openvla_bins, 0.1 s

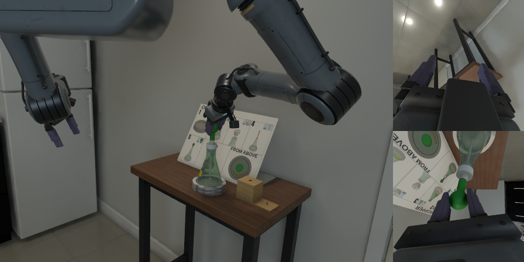R 62 -9 1044, -15 59 79, -80 40 -45, 37. L -511 25 1138, 28 88 40, 26 -47 85, 94. Base. Camera 1343, 5 -97 -25

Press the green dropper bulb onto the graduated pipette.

128 131 128 127 129 128 68 128 128 128 128 128 128 255 128 128 128
